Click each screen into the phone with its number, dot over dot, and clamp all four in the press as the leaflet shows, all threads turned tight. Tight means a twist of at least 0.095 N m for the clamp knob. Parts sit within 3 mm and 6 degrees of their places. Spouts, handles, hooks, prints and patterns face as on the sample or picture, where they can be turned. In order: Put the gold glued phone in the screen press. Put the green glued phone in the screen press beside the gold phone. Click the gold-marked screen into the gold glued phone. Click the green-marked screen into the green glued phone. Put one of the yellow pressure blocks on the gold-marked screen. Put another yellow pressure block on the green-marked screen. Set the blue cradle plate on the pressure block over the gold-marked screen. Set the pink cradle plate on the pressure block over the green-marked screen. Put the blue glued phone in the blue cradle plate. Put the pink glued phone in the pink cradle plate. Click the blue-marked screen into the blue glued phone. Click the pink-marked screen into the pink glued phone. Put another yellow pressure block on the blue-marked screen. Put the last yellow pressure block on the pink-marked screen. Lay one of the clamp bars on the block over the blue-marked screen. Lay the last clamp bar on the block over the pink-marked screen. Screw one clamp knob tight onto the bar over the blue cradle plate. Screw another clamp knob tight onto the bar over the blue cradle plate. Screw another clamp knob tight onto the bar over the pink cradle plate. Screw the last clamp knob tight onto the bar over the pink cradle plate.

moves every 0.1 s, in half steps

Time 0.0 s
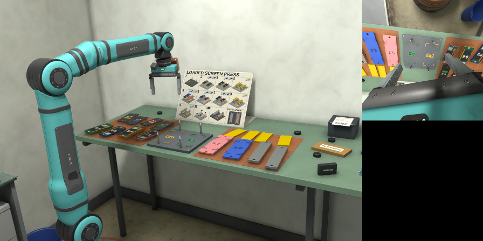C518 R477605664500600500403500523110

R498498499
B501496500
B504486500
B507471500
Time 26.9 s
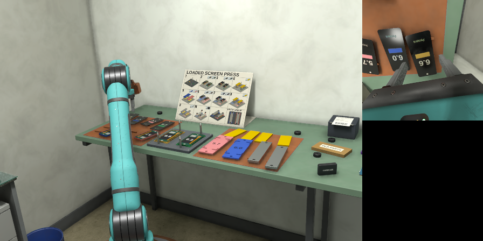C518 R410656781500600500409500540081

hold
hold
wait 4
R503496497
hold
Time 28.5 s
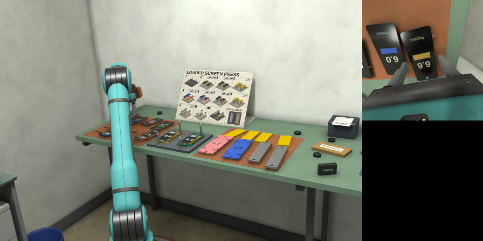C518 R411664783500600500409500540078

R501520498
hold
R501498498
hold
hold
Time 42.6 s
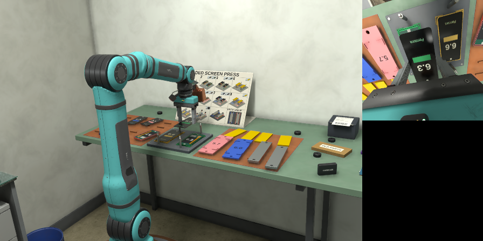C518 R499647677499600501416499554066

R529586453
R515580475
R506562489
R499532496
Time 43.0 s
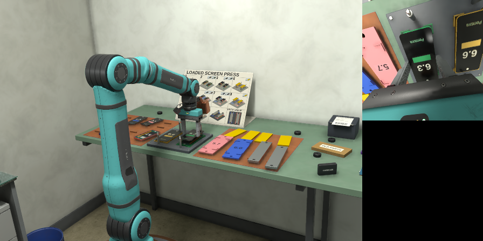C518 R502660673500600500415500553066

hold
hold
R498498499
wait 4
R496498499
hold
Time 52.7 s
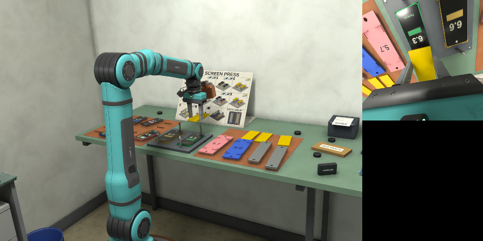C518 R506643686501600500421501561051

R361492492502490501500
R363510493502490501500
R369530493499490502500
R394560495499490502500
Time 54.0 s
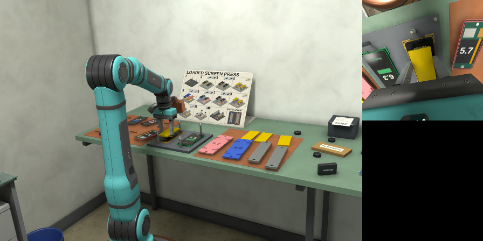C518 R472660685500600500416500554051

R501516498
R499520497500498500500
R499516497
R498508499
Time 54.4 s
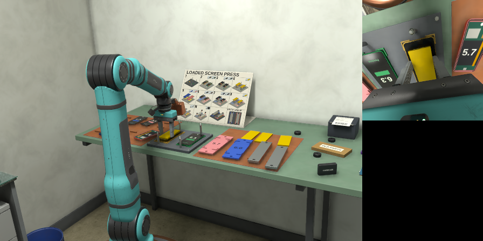C518 R472663685500600500415500553051

hold
hold
R501500498500500500511
hold
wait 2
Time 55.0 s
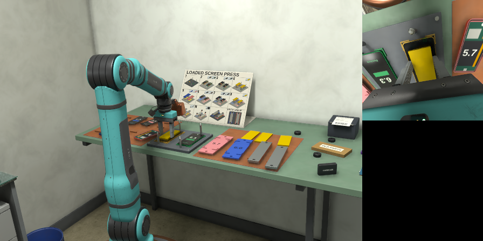C518 R472663685500600500415500553051

hold
hold
hold
hold
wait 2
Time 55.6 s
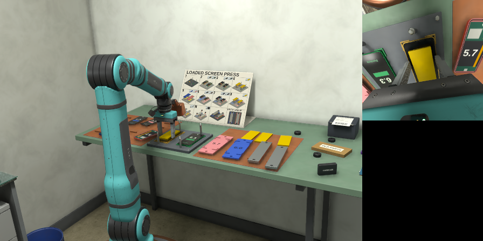C518 R472664685500600500415500553062

R501480498
R507460498
R533436496
R561428495
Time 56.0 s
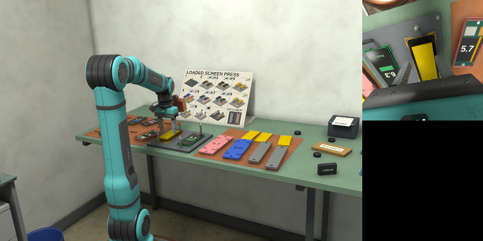C518 R475657685500600500415500553062

R594436492500502500500
R615452491
R628470491
R632480490
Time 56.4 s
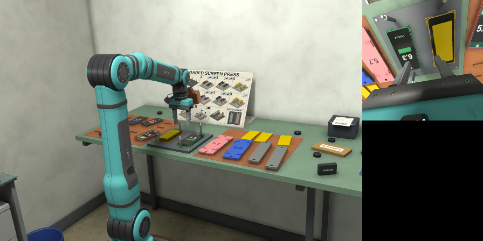C518 R495649683499600500416499554062

R632488490
R635492489
R635496489
R635496489
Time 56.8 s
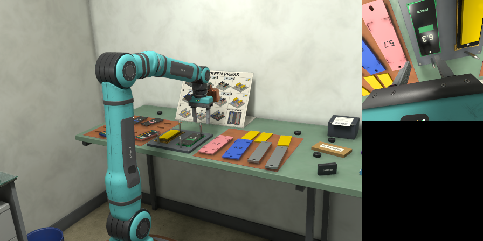C518 R518648682499600500416499554062

R635496489501502498500
R635496489
R634498491
R632500490
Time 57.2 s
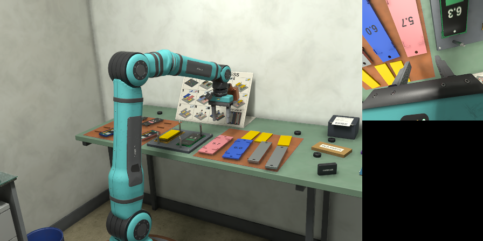C518 R542647680499600500416499555062

R632504490
R630510490
R623522492
R608534493
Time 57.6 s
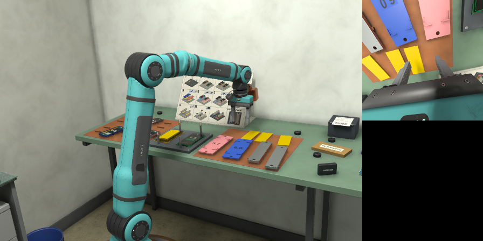C518 R565650679499600500416499555062

R574540494
R540540495
R511526498
hold
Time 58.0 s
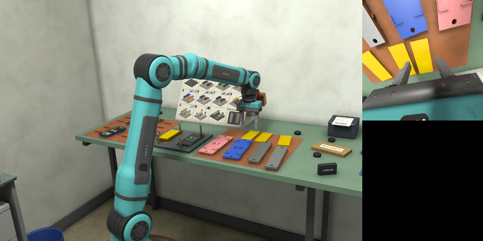C518 R573656679500600500416500554062

hold
hold
R499510497
R498522495
R496534494
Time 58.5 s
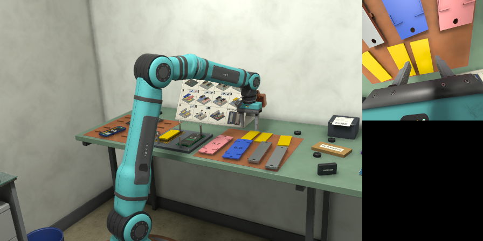C518 R573658678500600500416500555062

R496536494
R495536496
R497532497
R497526497
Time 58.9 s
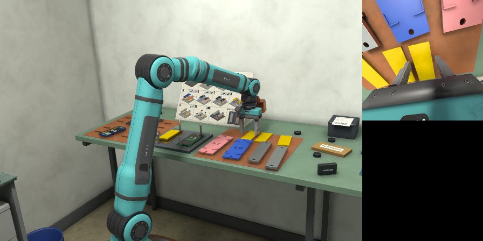C518 R572665678500600500416500555062

R499522497
R498514499
hold
R498498499
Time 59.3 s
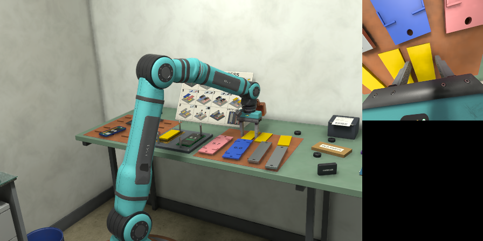C518 R572669678500600500416500555062

hold
hold
hold
R498498499500502500486
hold
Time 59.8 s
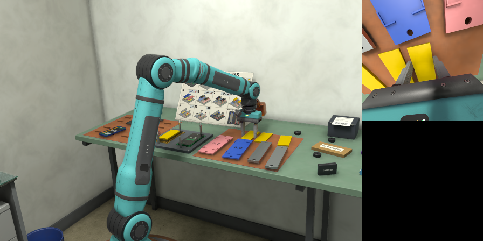C518 R572668678500600500416500555051

hold
hold
R499498497500500500496
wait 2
R498480499
R494462498
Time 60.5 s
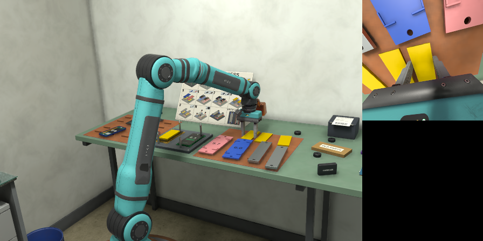C518 R572667678500600500417500555051

R480434497
R460418495
R431420491
R406434489500498500500
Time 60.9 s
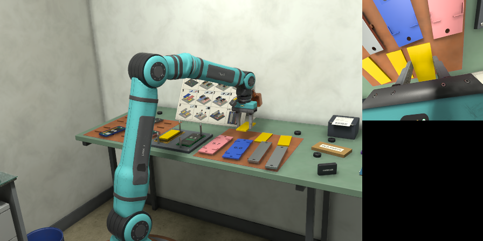C518 R565655677500600500417500555051

R386456486
R378472486
R374480486
R374482486
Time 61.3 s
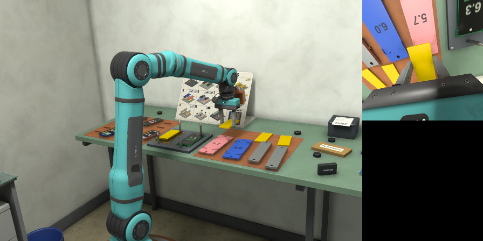C518 R544650675500600500416500554051

R374480486
R374480486500498500500
R374480484
R374484484
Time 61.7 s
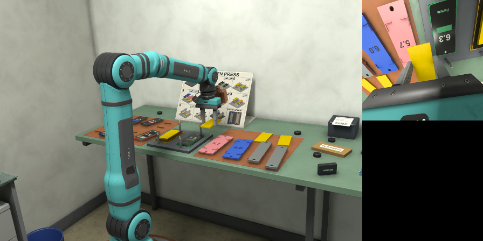C518 R522647672501600500416501554051

R376496485
R382512487
R405542488
R433564492
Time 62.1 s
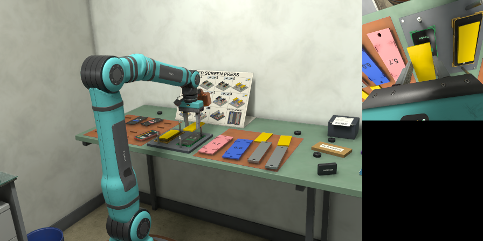C518 R502651670501600500416501554051

R464570494
R484554497
R494530498
hold
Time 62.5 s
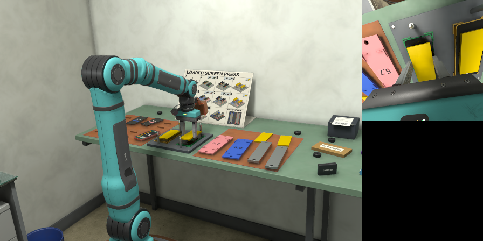C518 R500660670500600500416500554051

hold
hold
R501508498
R500516500
R500520500500498500500
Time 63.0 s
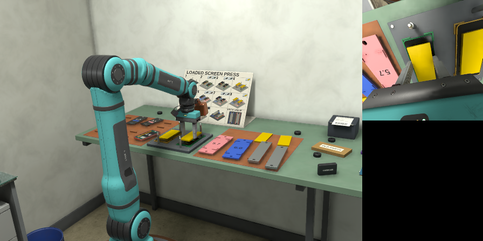C518 R500661670500600500416500554051

R500516500
hold
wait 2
R499498497
R497496497
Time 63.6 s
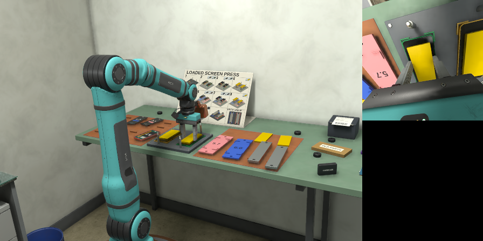C518 R500664670500600500415500553051

R497498497
hold
hold
hold
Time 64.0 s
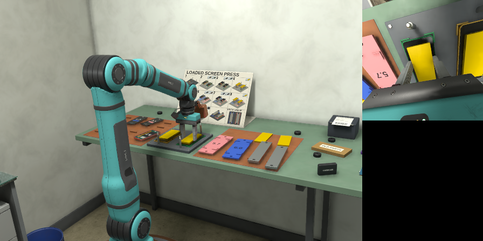C518 R499664670500600500415500553051

R499500497500500500511
hold
hold
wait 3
R503478497
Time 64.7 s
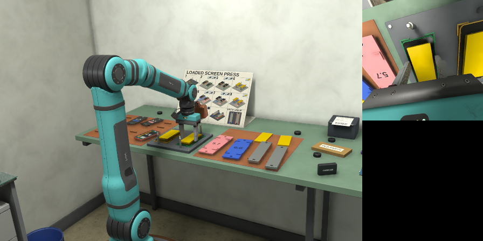C518 R499664670500600500415500553062

R511460491
R536444474
R564444456502496501506
R591456438
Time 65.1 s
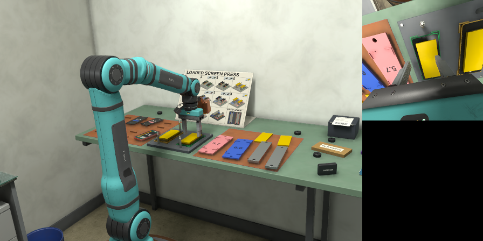C518 R505656666500600500415500553068

R604472430500494500506
R613488424498494499500
R615496423499494497507
R616500421499494497500
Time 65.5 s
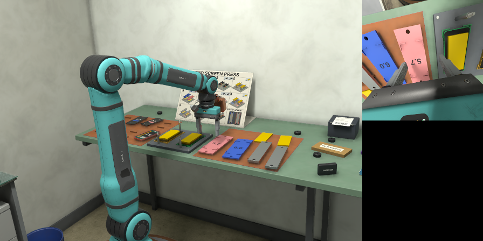C518 R524653654499600500413499550081

R613504423499494497506
R610506426498494499500
R602508431498494499500
R583506444
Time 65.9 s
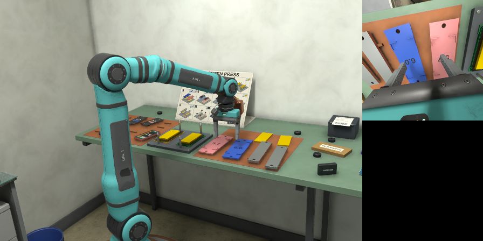C518 R543654641499600500411499547087

R559508459501496498500
R531504477
hold
hold
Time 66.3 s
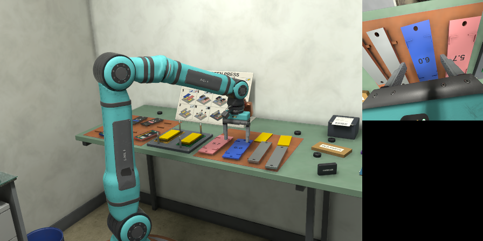C518 R551655636500600501411499545087

hold
R498510499
R498524499
R498536499
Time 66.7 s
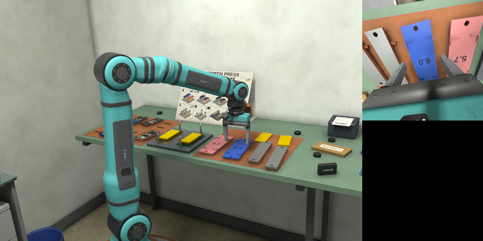C518 R551658636500600500411500545087

R498538499
R498536499
R498530499
R498526499
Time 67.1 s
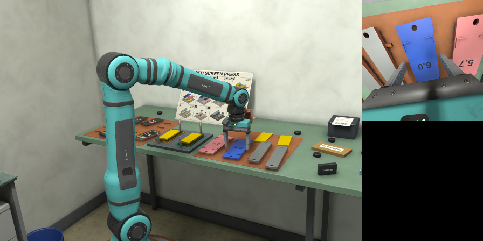C518 R551664636500600500411500545087

R498524499
R498516499
hold
hold
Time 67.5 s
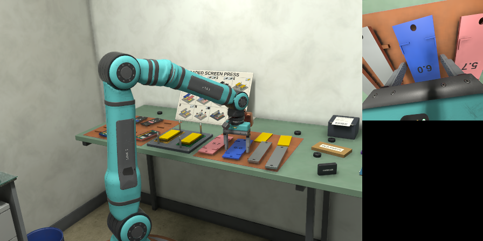C518 R551667636500600500411500545087

hold
R498496499500500500479
hold
hold
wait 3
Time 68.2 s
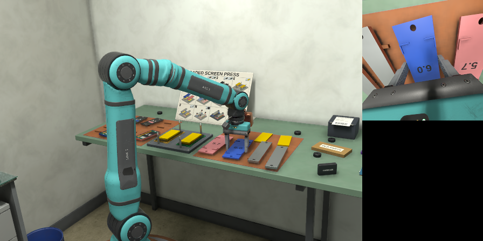C518 R551667636500600500411500545074

R496478499
R493456502
R475430512
R452414528
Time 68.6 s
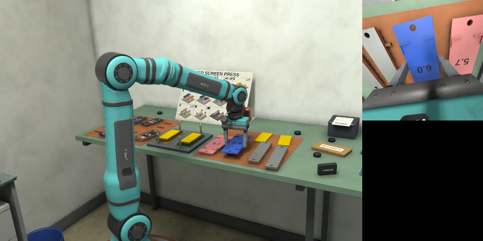C518 R549660637500600500411500545074

R425418546500502500500
R404434558500504500500
R391458566
R385474570500504500500
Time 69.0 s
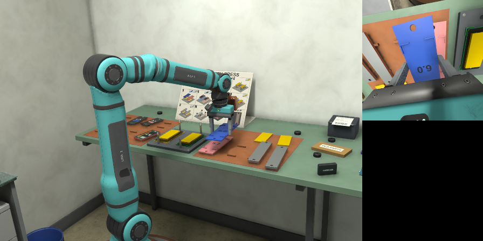C518 R533649648500600500412501547074

R382484574502504501500
R382490574502506501500
R380492573
R380494573501504503500
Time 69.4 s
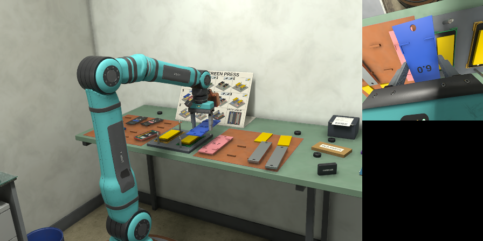C518 R513647661501600500413501549074

R382496574501504503500
R382496574501506503500
R382496574
R382498574500504500500
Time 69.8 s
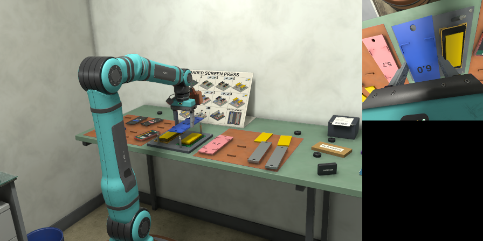C518 R492647674500600500414500551074

R385502570500504500500
R393506565
R417512550501504503500
R444518534
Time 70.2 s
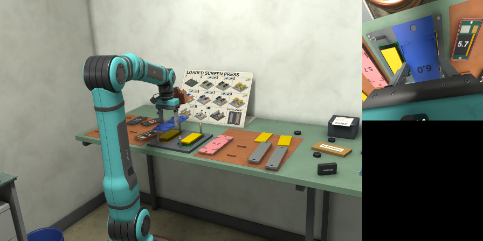C518 R475649684500600499415501553074

R471514516
R489508507
R497500501
hold
hold
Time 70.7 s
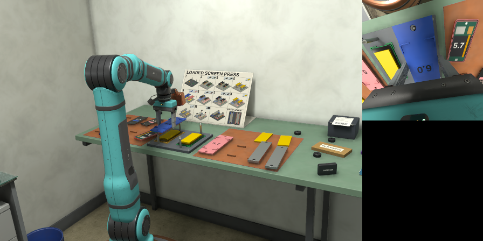C518 R473650686500600500416500554074

R501508498
R499520497
R499522497
R498516499
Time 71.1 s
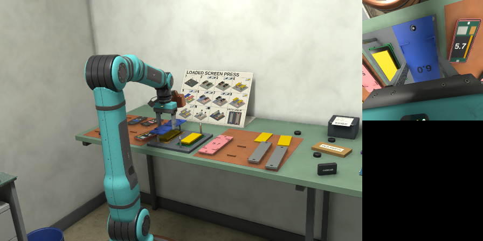C518 R473653686500600500416500554074

R500508500
R501506498
R501504498
R499504497
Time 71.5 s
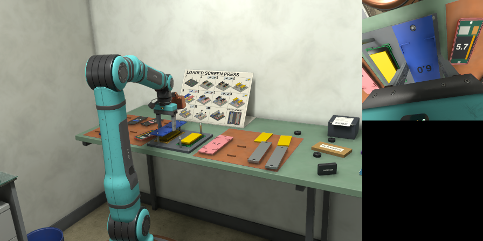C518 R473655686500600500416500554074

hold
hold
hold
R501508498
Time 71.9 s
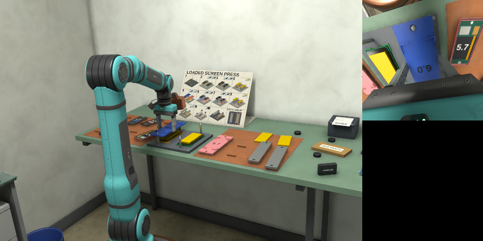C518 R473656686500600500416500554074

R501520498
R501530498
R498528499
R499522497
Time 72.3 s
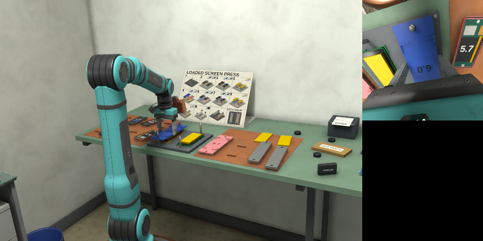C518 R473661686500600500416500554074

R499516497
hold
hold
hold
R500500500500500500511
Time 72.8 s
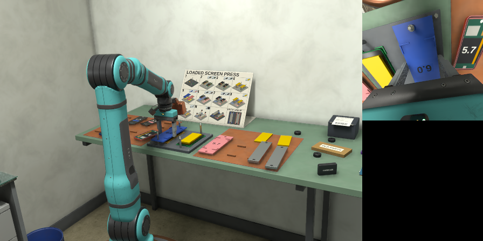C518 R473662686500600500416500554074

hold
hold
R499498497
hold
hold
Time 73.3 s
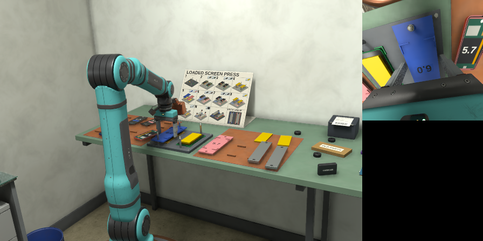C518 R473663686500600500416500554085

R501482498
R506466496
R525450483
R550448466
